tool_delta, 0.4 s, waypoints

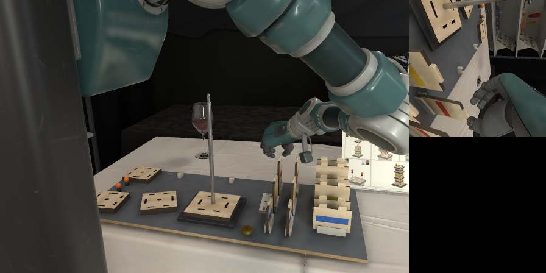R 206 349 950, 23 70 67, -95 0 32, 19, tips 15 30 125, 23 64 126, 6 64 125, -10 40 66, -21 39 60. Base. Camera 498, -1 29 96, 100 5 0

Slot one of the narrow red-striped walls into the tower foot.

R499498500500500500501t500500500i500500500m500500500r500500500l500500500 B500500500
